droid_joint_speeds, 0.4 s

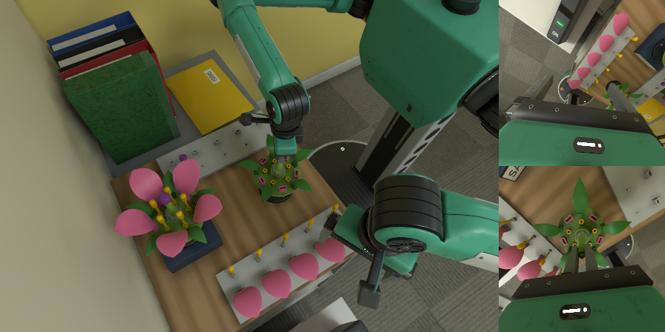R joints 103 19 -99 104 -80 82 111, 511 4 993, 0 0 -100, -46 -89 0, 13. L joints 122 52 -104 97 -70 99 -112, 575 319 1158, 0 0 -100, 42 -91 0, 110. Torso joints 610. Base. Camera 799 349 1716, -24 -43 -87, -87 50 -1

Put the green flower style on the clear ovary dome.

[0.11, -0.02, -0.13, 0.00, 0.10, -0.11, 1.98, 1.00, 0.00, 0.00, 0.00, 0.00, 0.00, 0.00, 0.00, 0.00, 0.000, 0.000, 0.000, 0.000]
